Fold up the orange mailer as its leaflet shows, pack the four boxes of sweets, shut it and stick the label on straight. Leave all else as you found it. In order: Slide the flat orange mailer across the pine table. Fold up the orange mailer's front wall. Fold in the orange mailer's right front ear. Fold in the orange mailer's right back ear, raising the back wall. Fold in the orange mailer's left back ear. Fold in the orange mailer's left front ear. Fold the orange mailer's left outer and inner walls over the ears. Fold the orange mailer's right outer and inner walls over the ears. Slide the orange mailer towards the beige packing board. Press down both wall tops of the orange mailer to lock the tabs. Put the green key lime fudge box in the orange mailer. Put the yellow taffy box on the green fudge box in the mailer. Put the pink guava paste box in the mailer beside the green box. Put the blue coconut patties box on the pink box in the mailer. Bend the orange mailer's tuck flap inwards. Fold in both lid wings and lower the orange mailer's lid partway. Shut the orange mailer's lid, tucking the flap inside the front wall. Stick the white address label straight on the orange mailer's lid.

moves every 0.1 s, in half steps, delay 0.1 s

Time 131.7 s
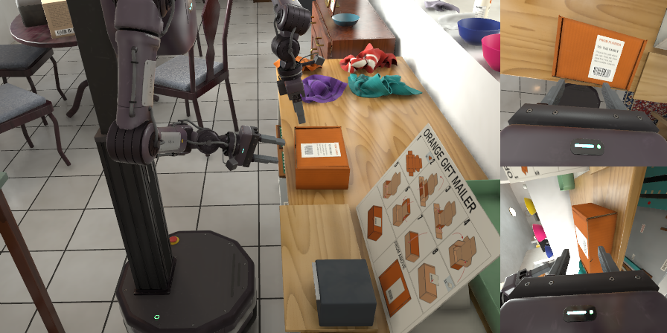C534 R514674527593532516467595500054e433620456 L530661557521598495509493401079e509574628

R495420437501504516540 L499440579492480496500
R494450463500502510540 L497462548496488498500
R496484488500500503540
R502498499502500499529 L500500500500500500500
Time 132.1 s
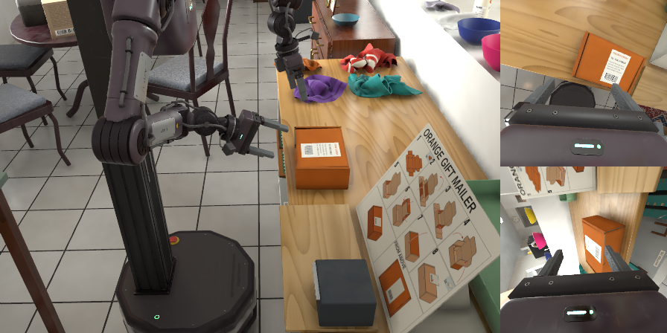C534 R513661516590542514457591501088e432609439 L530651571524597492520487403110e501567646

R502500499
hold
hold
hold
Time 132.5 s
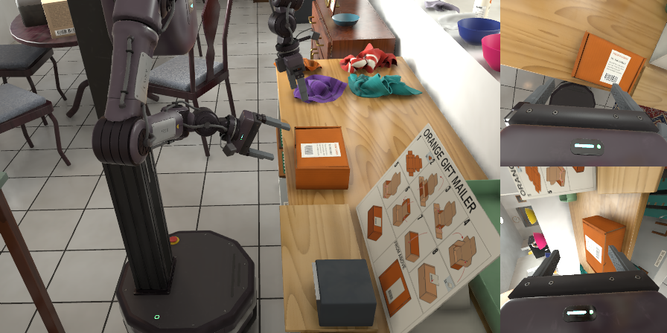C534 R513661516590541514458591502094e432609439 L530652571524597492520487403110e501567646

hold
hold
hold
L498498501
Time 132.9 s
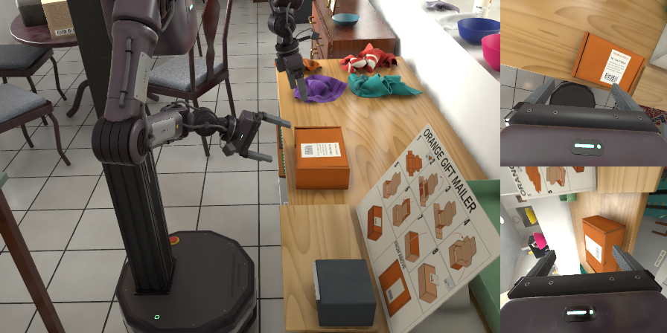C534 R513661516590541514458591502110e432609439 L530652571524597492520487403110e501567646

hold
hold
hold
hold
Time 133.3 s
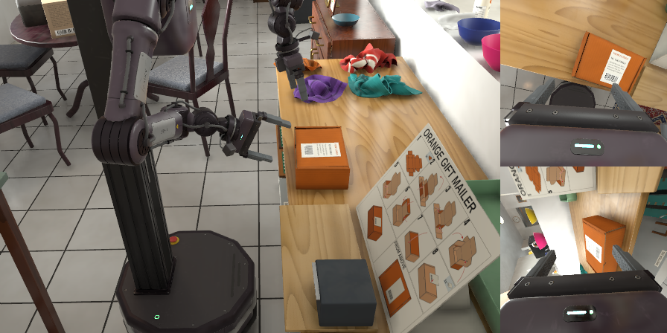C534 R513661516590541514458591502110e432609439 L530652571524597492520487403110e501567646

hold
hold
hold
hold
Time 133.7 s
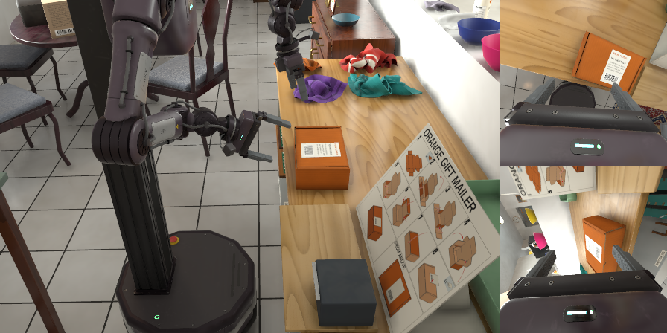C534 R513661516590541514458591502110e432609439 L530651571524597492520487403110e501567646

done
